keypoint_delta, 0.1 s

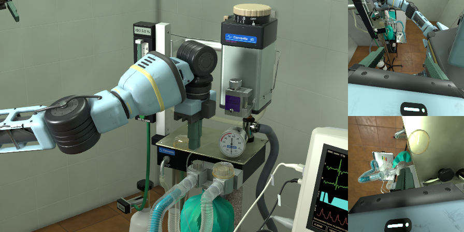R 51 542 1250, -1 100 1, 55 -1 83, 1. L -505 333 1634, 50 44 -75, -86 12 -50, 110. Camera 576, 0 35 94, 100 -1 0

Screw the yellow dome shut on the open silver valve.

R494492516479500466523500532
